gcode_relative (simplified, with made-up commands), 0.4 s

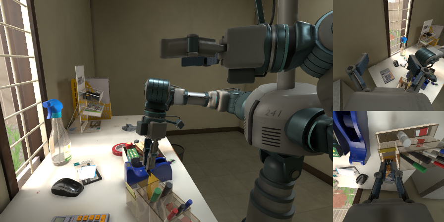R 524 18 139, 12 8 -99, -31 95 4, 12. L 511 190 442, 81 -58 -7, -58 -81 -10, 96. Base. Camera 598 492 429, -24 -93 -26, -97 24 3

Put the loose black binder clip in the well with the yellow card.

T1 G91 G1 X0.7 Y1.4 Z-20.1 A-2.3 B1.3 C3.9 S0.0
